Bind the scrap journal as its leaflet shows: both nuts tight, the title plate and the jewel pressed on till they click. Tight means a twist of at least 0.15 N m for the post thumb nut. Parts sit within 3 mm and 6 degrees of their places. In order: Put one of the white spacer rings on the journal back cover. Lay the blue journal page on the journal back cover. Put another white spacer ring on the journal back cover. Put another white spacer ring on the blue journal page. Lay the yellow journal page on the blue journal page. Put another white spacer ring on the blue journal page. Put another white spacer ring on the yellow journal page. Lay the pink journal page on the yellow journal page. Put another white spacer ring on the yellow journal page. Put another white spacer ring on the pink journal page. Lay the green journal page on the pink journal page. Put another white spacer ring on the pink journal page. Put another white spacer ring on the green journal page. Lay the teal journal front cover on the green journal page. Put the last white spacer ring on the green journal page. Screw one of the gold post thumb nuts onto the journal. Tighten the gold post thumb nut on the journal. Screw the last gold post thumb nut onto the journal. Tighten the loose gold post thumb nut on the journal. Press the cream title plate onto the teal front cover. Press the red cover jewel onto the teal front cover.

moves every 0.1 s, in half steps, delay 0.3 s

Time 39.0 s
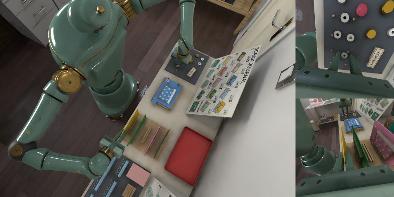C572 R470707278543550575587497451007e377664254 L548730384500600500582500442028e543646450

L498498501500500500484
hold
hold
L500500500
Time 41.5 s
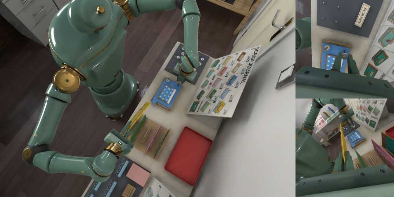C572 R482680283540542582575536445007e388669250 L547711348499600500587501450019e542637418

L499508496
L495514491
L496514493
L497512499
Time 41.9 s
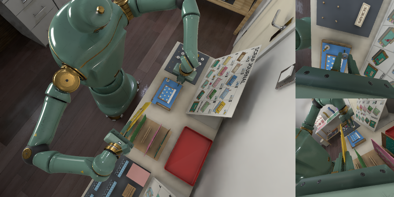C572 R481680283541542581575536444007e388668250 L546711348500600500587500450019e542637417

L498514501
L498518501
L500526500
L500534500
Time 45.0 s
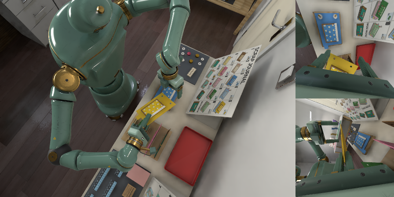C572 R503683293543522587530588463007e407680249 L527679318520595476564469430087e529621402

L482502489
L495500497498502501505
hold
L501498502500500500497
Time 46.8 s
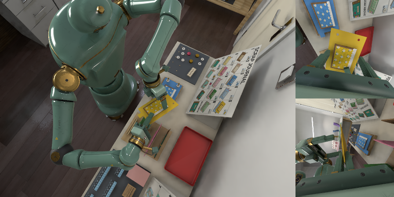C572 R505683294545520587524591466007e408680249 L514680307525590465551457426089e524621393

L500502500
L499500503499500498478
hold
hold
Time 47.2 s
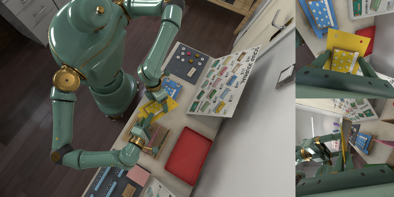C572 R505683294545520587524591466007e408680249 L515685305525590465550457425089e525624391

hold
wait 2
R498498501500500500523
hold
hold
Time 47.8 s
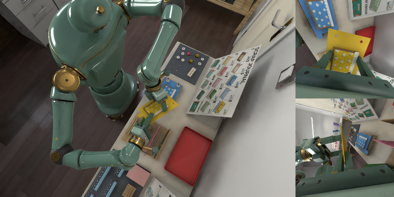C572 R505683294545520587524591466007e408680249 L515686305525590465550457425075e525624391

hold
R496496493 L506502513
R488494481 L517506534
R477488459 L527516552504494505500
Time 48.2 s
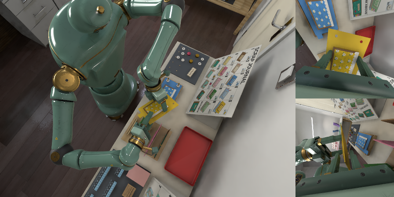C572 R505683294545521587524591466030e408680249 L515686305525590465550457425075e525624391

R464482432497500499500 L531532566510486512500
R457480423493496492500 L529544564516480516500
R462484432484490482500 L521546554518476517500
R469488443478488476500 L519546546520472517500
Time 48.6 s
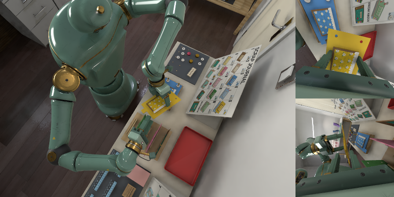C572 R501681287545521587524591466030e406679249 L520689314524591467554459426075e529624397

R473490456475488474500 L518546545521472519500
R477492461475488474500 L519544546519474519500
R478492463475488474500 L521544552517474520500
R482494470479490479500 L523540552514476519500
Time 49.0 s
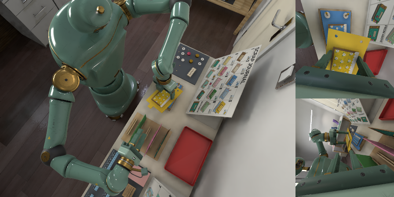C572 R494678272543525587539581457030e402675248 L525699325516597484572477434075e534629402

R487494479485492486500 L523532547511482515500
R492496488491496492500 L517520534507488510500
R497498497497498497500 L507508517
hold
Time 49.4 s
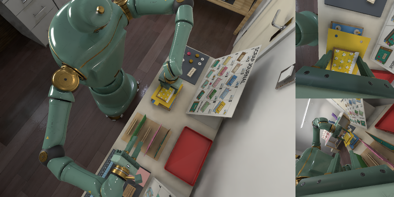C572 R490677264541532585556565449030e402673248 L530709336503600498585496447075e538635406

hold
L500502500501500497500
L502506499501502497500
L501508497502502499500
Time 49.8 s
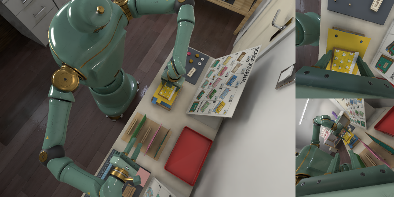C572 R489677263541533585558562448030e402672248 L531711340500600500587500450075e540637409

L499512498
L498514501
L499516503
L499522503
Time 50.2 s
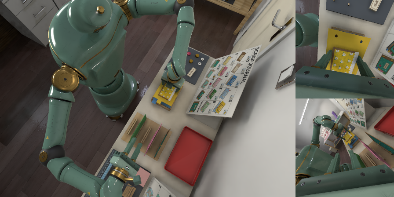C572 R489677263541533585558563448030e402672248 L532713339500600501586500450075e540638407

L500528500
L500530500
L500528500500500500514
L498516501500500500508
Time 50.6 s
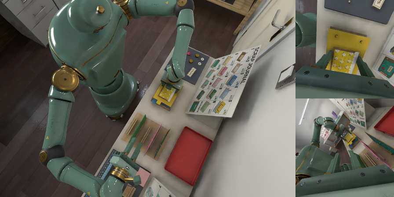C572 R489677263541533585558563448030e402672248 L532718339500600502586500450075e540640407

L498504501
hold
hold
hold
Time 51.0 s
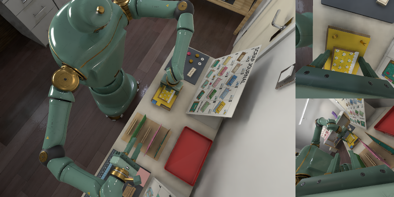C572 R489677263541533585558563448030e402672248 L532723339500600502587501450083e541644406

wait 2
R496506489494498494500 L501478502
R495514477488494487500 L504456505
R494520466481490481500 L521446521
R493524458478488476500 L542448541498500501460
R494526454475488474500 L562466558498500501460e509478567
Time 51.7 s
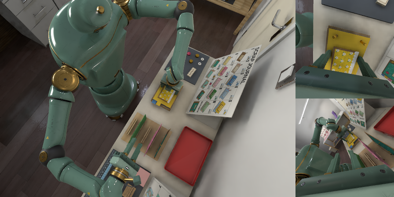C572 R489678262541534585560560447030e402672248 L532721339500600502587500450083e541643406

R493528452475488474500 L574490569498500501465e510492572
R494530454475488474500 L580506573e510502570
R497532457473488473500 L580514575
R504542465473488475500 L580518573
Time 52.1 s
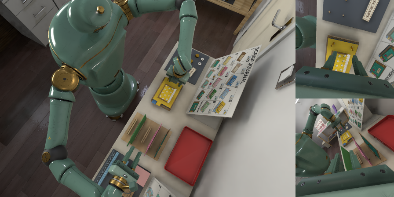C572 R488683253540539583573540445030e406672248 L541711348500600500587500450043e542637417

R511550475476490476500 L579522571
R519552488481492479500 L577526572
R518546498484494484500 L577526572
R511526503491496492500 L577528570
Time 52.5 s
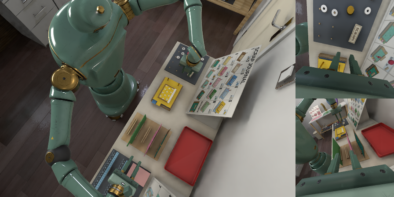C572 R487691244542546578584513447030e409672248 L558714364500600500586500450028e543639432

L571532566
L554528552499498498500
L536522535
L518512517
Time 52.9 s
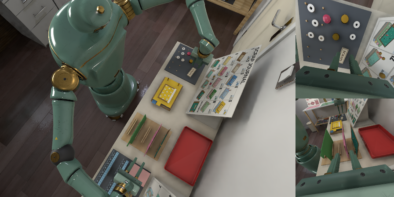C572 R491700242543549575587497451030e412675248 L576720380500600500586500450028e544644441

hold
hold
hold
hold
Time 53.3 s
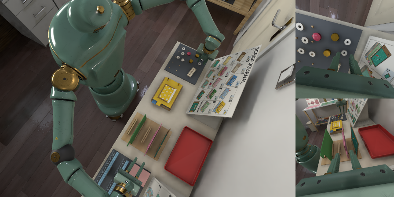C572 R491700242543550575587497451030e412675248 L585725388500600500587500450028e544648444

L496514499
L494528500
L496528501
L500520500
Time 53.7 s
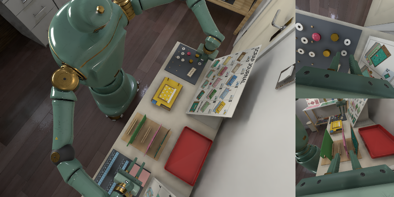C572 R491700242543550575587497451030e412675248 L585725388500600500587499450028e544648444

L498510501
hold
hold
L500498500500500500484
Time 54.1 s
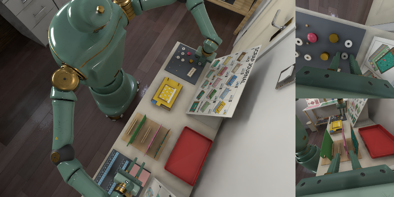C572 R491700242543550575587498451030e412675248 L584731388500600500587500450028e545651443

hold
hold
hold
hold
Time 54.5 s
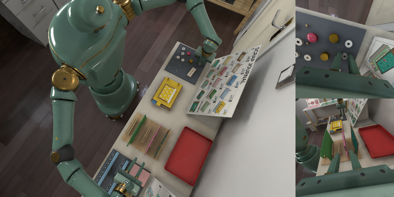C572 R491700242543550575587497451030e412675248 L584731388500600500587500450018e545651443

L499498503500500500494
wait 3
L500482500
L494462495
L467450483
L439448467
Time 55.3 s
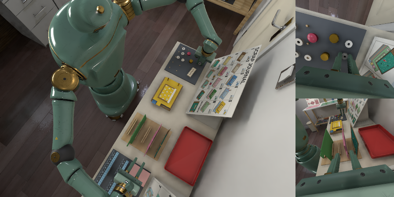C572 R491700242543550575587498451030e412675248 L584731388500600500587500450018e545651444

L421458456
L410468449503500501500
L405474446e497472471
L405474446e496470468
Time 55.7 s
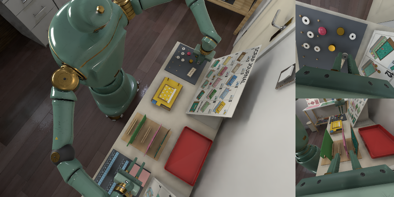C572 R491700242543550575587497451030e412675248 L578721384501600500587499450018e544645445

L405474446
L405476446
L405482446
L410486449
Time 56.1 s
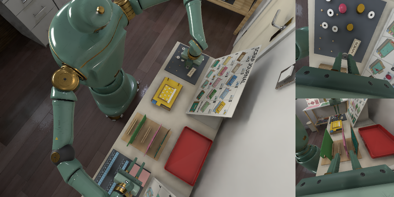C572 R491701242543550575587498451030e412675248 L558715372501600501587499450018e543639439

L431494461
L455500477
L477502488
L492500496
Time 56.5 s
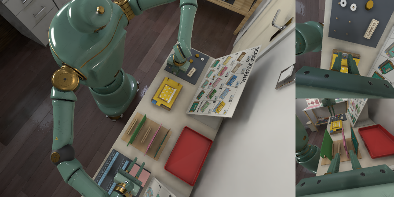C572 R491700242543550575587498451030e412675248 L537711360501600501587500450018e542635429

hold
hold
L496506495
L494512489
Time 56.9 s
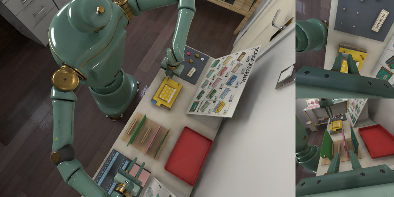C572 R491700242543550575587498451030e412675248 L531711357500600501587500450018e542635425

L495514491500502500500
L497512497
L498514501
L499518503
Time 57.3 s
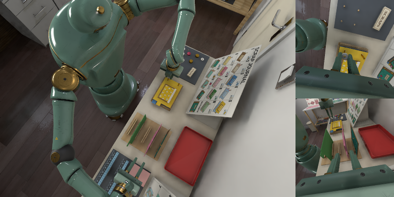C572 R491700242543550575587498451030e412675248 L531713355500600501587500450018e542636423

L501522502
L500526500
L498528501
L499526503500500500515
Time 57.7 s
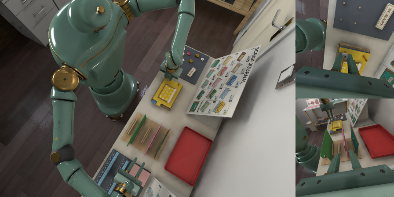C572 R491700242543550575587498451030e412675248 L530717355500600501586500450018e543638422

L500514500498500501506
L500504500
hold
hold
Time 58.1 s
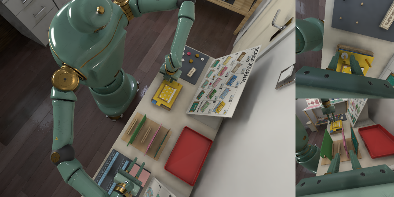C572 R491700242543550575587498451030e412675248 L530723355500600501586500450033e544641421

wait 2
R514514523 L507480517
R530530549 L522462535
R540540567 L547470554
R544546574 L570488568502500499504
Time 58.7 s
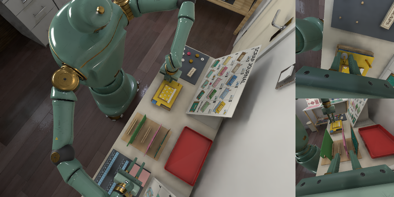C572 R491700242543550575587498451030e412675248 L531723355500600500586500450024e544642421

R535536558 L584500566
R519522534500502500470 L592504559
R507508515 L593504556
L595506556
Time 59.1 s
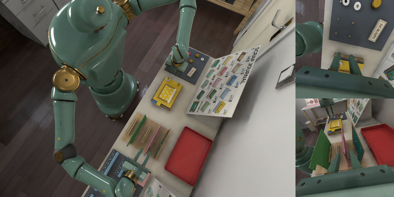C572 R499709256543550575587497452030e412681249 L540717366500600500586500450028e544639434

L595506556499498498500e496508528
L596508558e498506520
L595510556
L592514553
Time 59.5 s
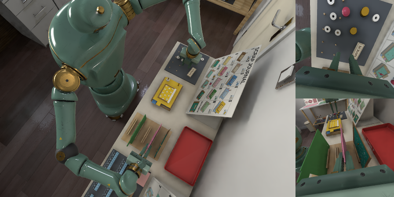C572 R501712260544550575587498451007e412683250 L561719379500600500586501450028e543642445

L578520547
L558526536
L533516519
L512504505
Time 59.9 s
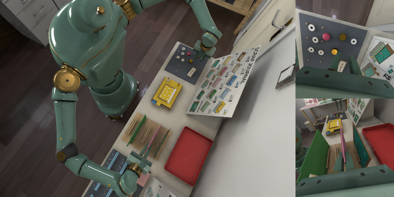C572 R501712260543550575587498451007e412683250 L582721392500600500587500450028e543644448

hold
hold
hold
hold
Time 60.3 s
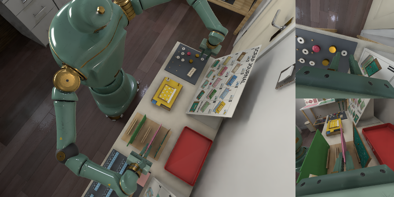C572 R501712260543550575587498451007e412683250 L590725397500600500587500450028e544648447

L498500501500492500500
L498500501500480500500e500512506
L498500501500472500500
L498500501500466500500
L497500499500462500500
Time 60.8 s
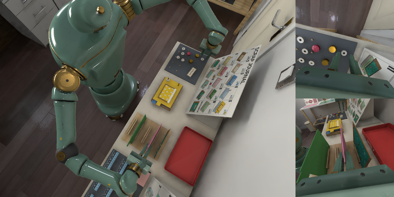C572 R501712260543550575587498451007e412683250 L590725397500600501588500453028e544648447

L498498501500462500500
L498498501500462500500
L498500501500464500500
L498500501500470500500
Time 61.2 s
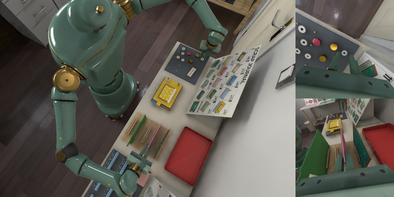C572 R501712260543550575587498451007e412683250 L590725397500600501597500476028e544649448

L498500501499476498500
hold
L500498500500496500500
L500498500
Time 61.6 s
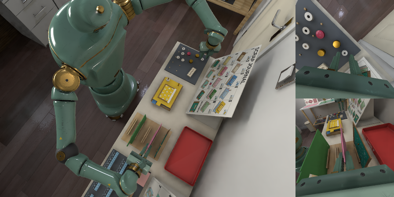C572 R501712260543550575587498451007e412683250 L589725397500600501600500503028e544650448

hold
R500498500 L498502501
R500486500 L498514501500502500500
R500472500 L499526503
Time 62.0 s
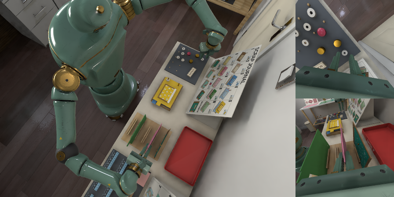C572 R501712260543550575587498451007e412683250 L590725397500600500600500509028e544650449

R498466501 L501526502
R498468501 L500518500
R498480501 L498510501
hold
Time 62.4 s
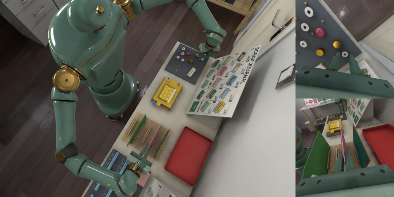C572 R502709260543550575587498451007e412682250 L589729397500600501600500508028e544652448

hold
L500498500500500500484
hold
hold
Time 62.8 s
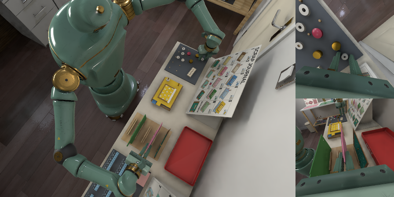C572 R501705260544550575587497451007e411681249 L589731397500600501600500508028e544653448

hold
L498498501500500500493
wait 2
R500470500 L499476498
R500440500 L494454494500502500500
R498412501 L469448470500512500500
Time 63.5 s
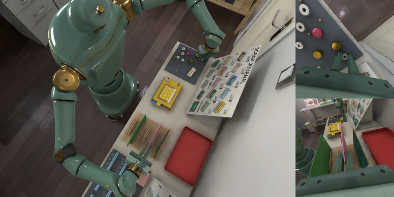C572 R501705260544550575587498451007e411681249 L589731397500600501600500508019e544653448

R497400503503500501500 L446452444500522500500
R498414513511504509500 L433462427500526500500
R502440527518508517500 L427472422501528502500
R503468535522510522500 L427476422501530502500
